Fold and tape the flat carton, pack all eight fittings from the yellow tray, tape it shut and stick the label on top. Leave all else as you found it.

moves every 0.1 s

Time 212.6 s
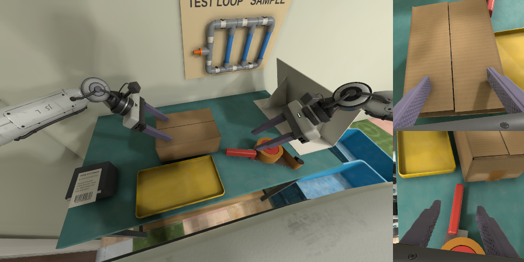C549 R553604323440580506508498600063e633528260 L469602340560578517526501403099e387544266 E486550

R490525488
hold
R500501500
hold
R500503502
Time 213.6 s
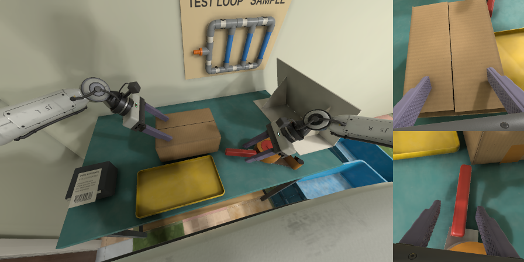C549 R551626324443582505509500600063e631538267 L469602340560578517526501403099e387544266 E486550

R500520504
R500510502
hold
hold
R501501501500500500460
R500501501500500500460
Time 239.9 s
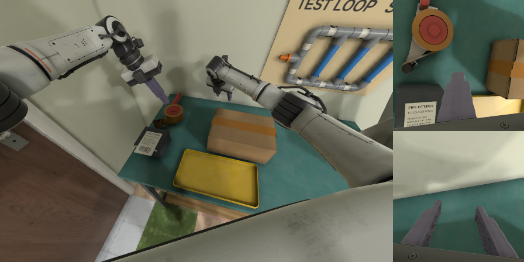C550 R536610407531582548584500446060e562555315 L466586363539592508592461504000e420526285 E486550

R500500500
hold
hold
hold
R504497493504495500470 L497497499500498495530
R508494485508490500500 L494494497500496490500
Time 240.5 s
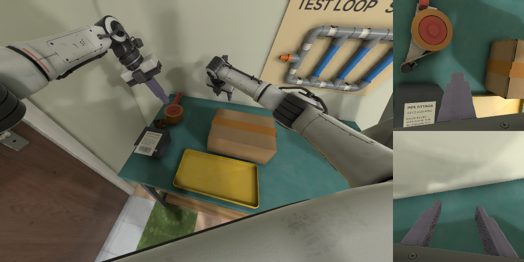C550 R537609406530581551586501448060e566557315 L466585363542590509591458505000e418526284 E486550

R511493479509488500500 L492492496501496487500
R510491478510486500500 L491492496501496486500
R511492477510486500500 L490491496501495486500
R512492476510486501500 L491491496500495485500
R511491476510486501500 L491490496500495485500
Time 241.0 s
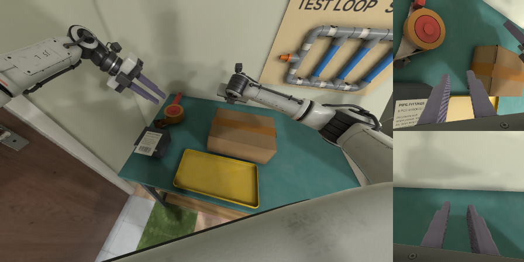C550 R543605395513569571596509473030e595561304 L461581361562577515576436511030e402531278 E486550

R510490476510486500500 L490491496500495486500
R510490476510486500500 L490491496501495486500
R510490476510486500500 L490491496501495485500
R510490475510485500500 L490491495501495486500
R510491474509485500500 L490492494501494487500
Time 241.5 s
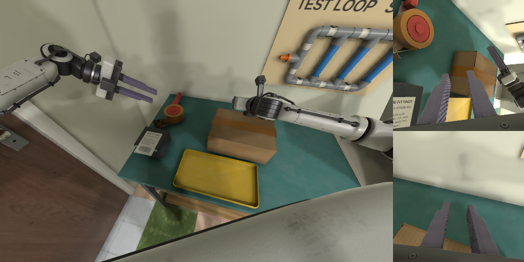C550 R548599381492553584599512502030e618555286 L455576358579557523555418517030e390539269 E486550

R511491473508485500500 L490494493501493487500
R511490473508484499500 L490496491501492487500
R512490472507483498500 L490499489501492488500
R512491470505483498500 L491501487502491489500
R512491470504483497500 L491504485502490491500
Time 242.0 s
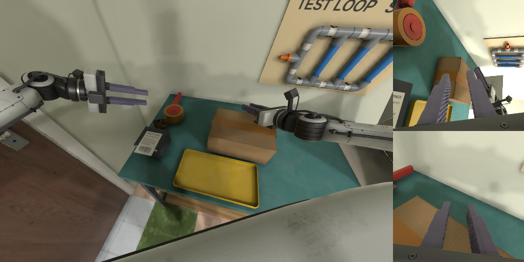C550 R555593366467542585594508533030e632537266 L450574353585538537532408521030e378548254 E486550

R512492470503483496500 L491506483501489492500
R512494471501484496500 L493508483501489494500
R511495475499486496500 L494510483501489496500
R511495477499487495500 L495510483501490497500
R513496476498486494500 L495514480501489498500
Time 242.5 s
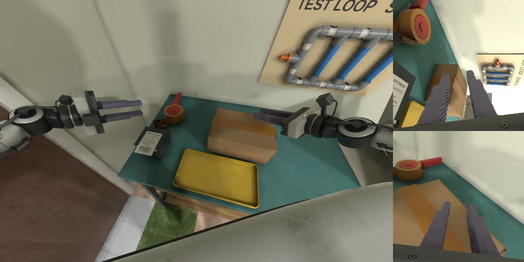C550 R561590350448544573581500558030e635523248 L446579344578528555518404524030e370552235 E486550

R515497474496485493500 L495518477501487499500
R515497472495485492500 L496521474501486500500
R514497472494485491500 L496522473501485501500
R514496474494486491500 L497523473500485502500
R514497475494486491500 L497524473500485502500
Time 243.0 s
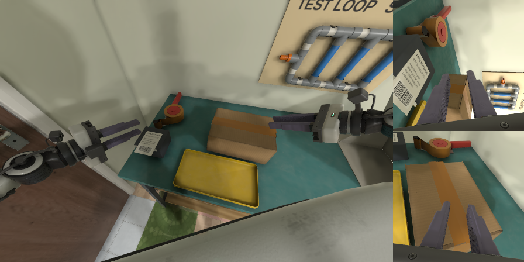C550 R570588336439559553562495578030e635525233 L444590329560528575511404527030e366550217 E486550

R514497476493486490500 L497523472500485503500
R515497475493486490500 L496524471500485503500
R515497475493486491500 L495524472500485503500
R515497475493486491500e500499500 L496525472500485503500
R516497475493486490500 L496525472500485503500
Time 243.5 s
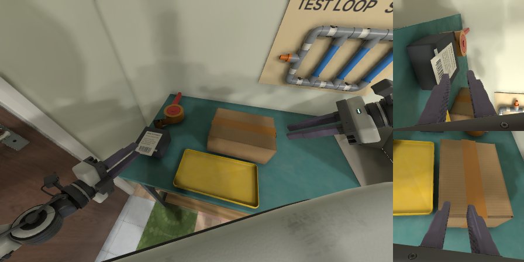C550 R578587322440575528539497592030e634522231 L442603313535530589509405529030e366551211 E486550

R516497476493487490500 L497523472500486503500
R510498485495492494500 L497515482500490502500
R503499495498497498500
L500501500
hold
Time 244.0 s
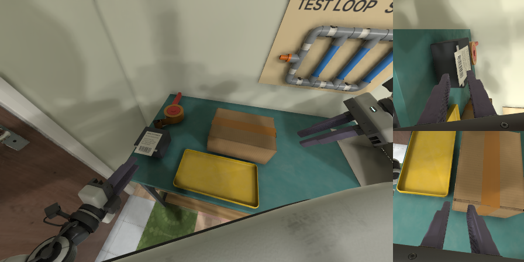C550 R583586315445582516527500596030e634521231 L441610305521531593507405530030e368557210 E486550

hold
hold
hold
R499499501
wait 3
L502503511
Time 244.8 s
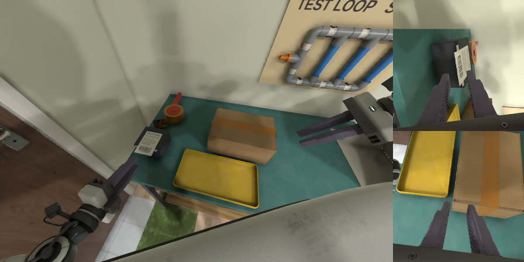C550 R583586315445582516527500596030e634521231 L441610305521531593507405530030e368557210 E486550

L505507522
L506507524
L505505521
R500500499 L504503517
L504501513
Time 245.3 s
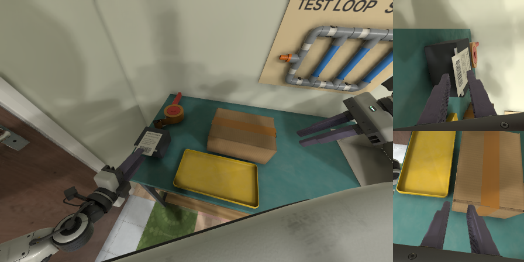C550 R583586315445582516527500596030e634521231 L444613317521531593507405530030e370563219 E486550

L502500507
hold
hold
L500500500500500500470
L500500500
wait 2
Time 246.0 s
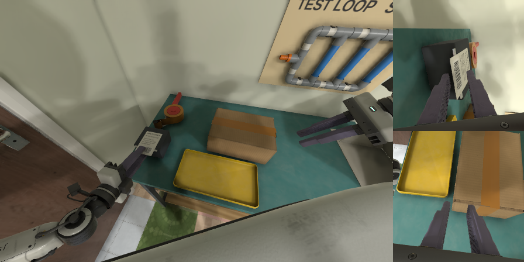C550 R583586315445582516527500596030e634521231 L444613319521531593507405530024e371563220 E486550

hold
hold
L500500501
L500495500
L500486500
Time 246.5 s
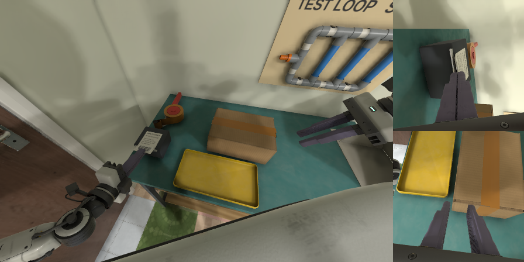C550 R583586315445582516527500596030e634521231 L444610318521531593507405530000e370563220 E486550

L500479500
L500479500
L500479499
L500479497
L500475491500501500500
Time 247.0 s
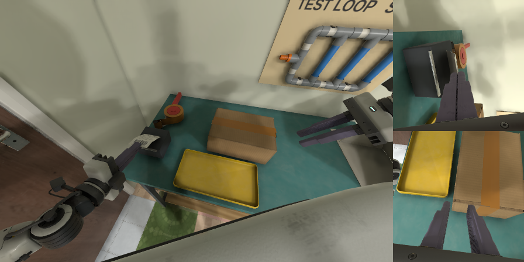C550 R583586315445582516527500596030e634521231 L444598317521531593507405530000e368557219 E486550

L503472487501504500500
L515478494503509499500
L528486505505514498500
L535491512505517498500
L536493513505518498500
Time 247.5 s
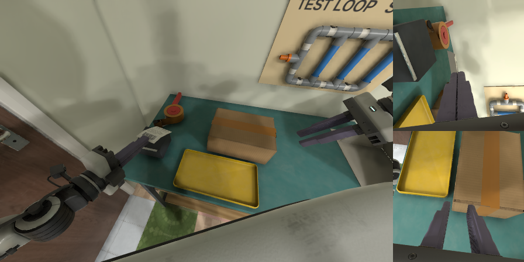C550 R583586315445582516527500596030e634521231 L457589318542525587511403522000e367554218 E486550

L536493513505518498500
L536493513505518498500e506508523
L535493512506518498500e509510524
L535494512505517498500e511515522
L535494511505517498500e514520522
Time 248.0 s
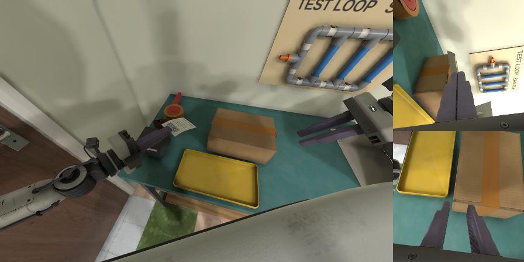C550 R583586315445582516527500596030e634521231 L477585325570514570512401508000e371560230 E486550

L535494511505518498500
L535495511504518499500
L536494510504518499500
L537494510504518500500
L537495509503517501500
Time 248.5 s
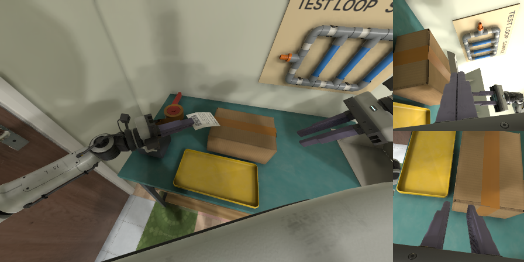C550 R583585315445582516527500596030e634521231 L496582331590508543511401496000e383571245 E486550

R498500503 L537495509502517502500
R496500505 L538496508501518503500
R493501508 L538497507500517505500
R491501510 L538499505499516507500
R490500512 L537500504498515509500
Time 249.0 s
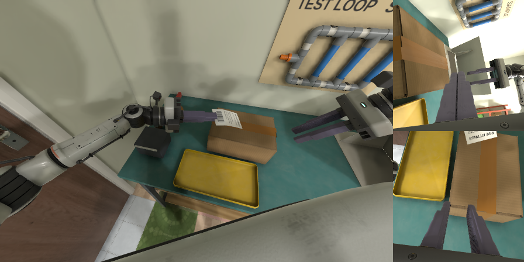C550 R579585319445582516527500596030e635522235 L517580335598516512518402491000e401568267 E486550

R489500513 L536501502497514511500
R488500513 L534501501496513512500
R488500513 L534502501496512513500
R489500513 L534502501496511513500
R490501512 L532502500496510513500
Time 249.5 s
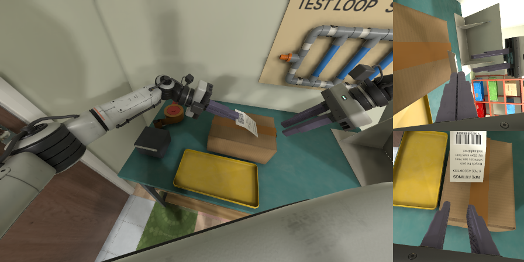C550 R573586326445582515527500596030e635525244 L536581336591538486537407492000e426553284 E486550

R494500507 L519501500498506508500
hold
R499499500 L499501501
L500500501500500500500
L500501501
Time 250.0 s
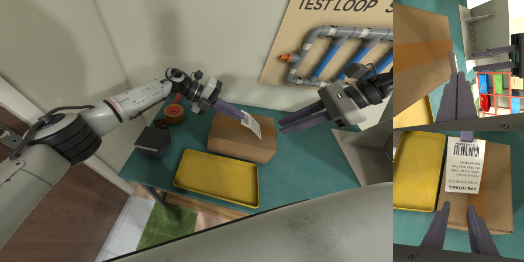C550 R572585327445582516527500596030e635525246 L539581336589542482541409491000e436549287 E486550

L500500500
R499501500 L500501499
R497502501 L500507500
R495504502 L501515501
R494505502 L501518500
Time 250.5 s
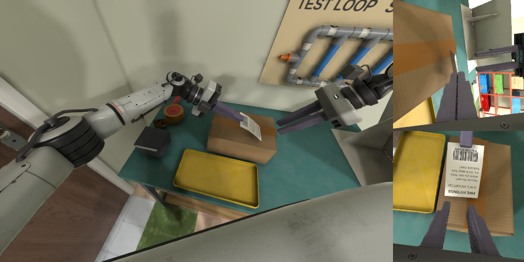C550 R570587328445582516527500596030e635526247 L540586336589542482541409491000e437551286 E486550

R493506502 L500518500
R489507503 L498516501
R485509504 L496514502
R483510505 L495514502
R482511505 L494513502
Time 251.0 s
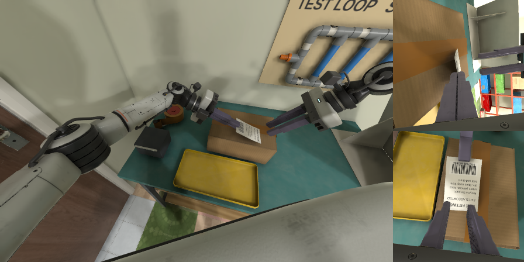C550 R563591330445582515527500596030e635527252 L538594337589542482541409492000e439555285 E486550

R481512506 L494512501
R480513506 L495513501
R481517505 L496513501
R485520504 L498511501
R491515503 L499506501
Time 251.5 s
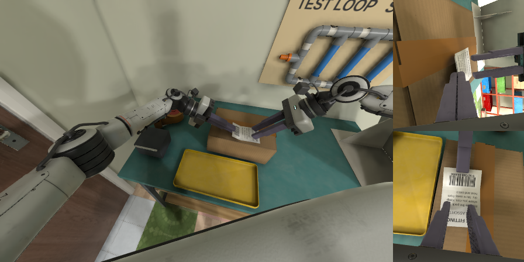C550 R554600332445582515527500596030e633532261 L536600337589542482541409491000e440558284 E486550

R497509501
R499506500
R500506500 L499500500500500500510
L500500500500500500509
R500505500
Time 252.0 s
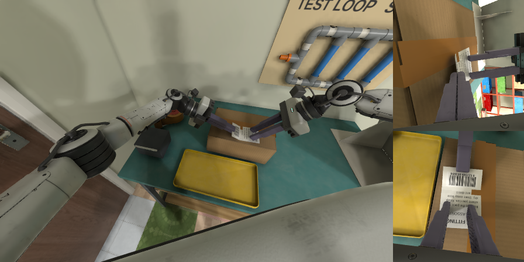C550 R553602333445582516527500596030e633532262 L536601337589542482541409491000e441558285 E486550

hold
hold
hold
L498500501
L493498502
L488495503
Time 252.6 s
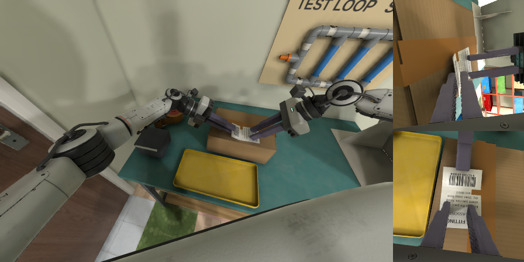C550 R553602333445582516527500596030e633532262 L535600337589542482541409491008e440558285 E486550

L487493504
L486493504
R499504500 L485491504
R499502501 L482487504
R498498501 L477478506
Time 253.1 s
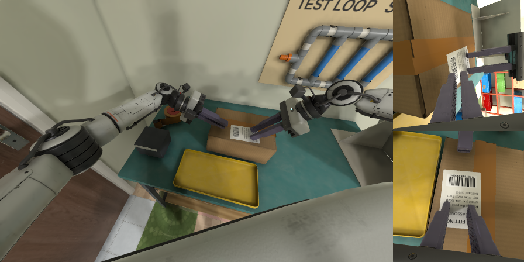C550 R553602333445582516527500596030e633532262 L526595339589542482541409491008e433556285 E486550

R496493501 L472469506500500500540e477480502
R492491502 L471464506500500500540e478479501
R488493503 L473462505500500500540e481480500
R484498505 L475462505500500500540
R483502505 L478463505500501500537
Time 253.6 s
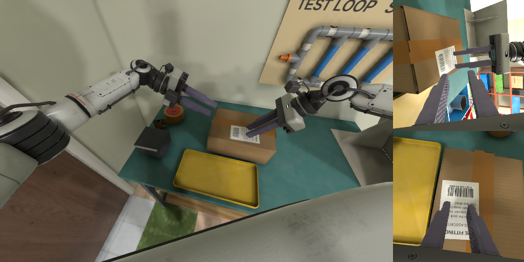C550 R549599334445582516527500596030e632534266 L513578342589542483542409491034e421545285 E486550

R488506503 L487477503
R496508501
R500509501
R500507501 L501500500
R498499501 L500500500
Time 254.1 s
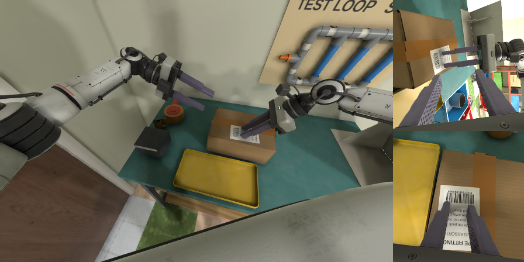C550 R545602335445582516527500596030e631536269 L508570343589542482541409491060e421542285 E486550

R494493502
R481491505
R472495507
R480502506
R493507503
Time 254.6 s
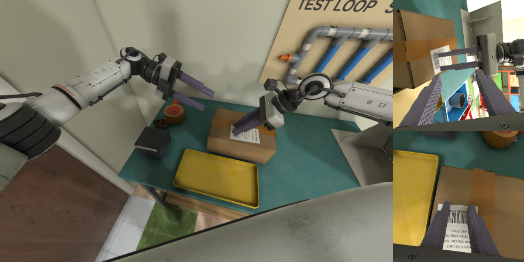C550 R536600337445582515527500596030e628540276 L508570343589542482541409491060e421542285 E486550

R499509500
R500508500
R501498500
R504489499500500500530
R510478497
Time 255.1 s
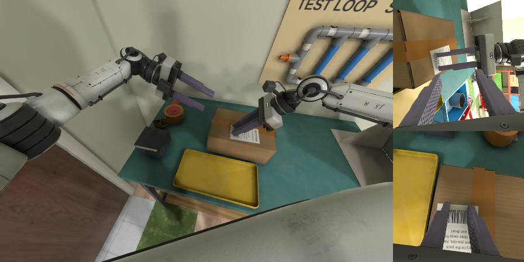C550 R536600337445582516527500596030e628540275 L508570343589542482541409491060e421542285 E486550

R518472494
R525468493
R528467493
R529467491
R529467491
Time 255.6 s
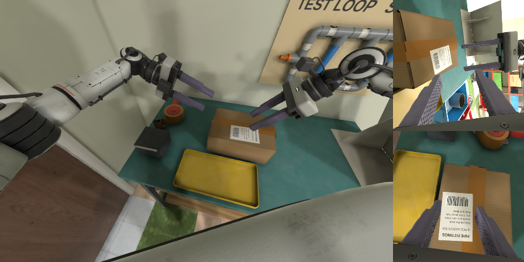C550 R549583334445582516527499596060e633532263 L508570343589542482541409491060e421542285 E486550

R529466492
R527469493e504496484
R517481495
hold
hold
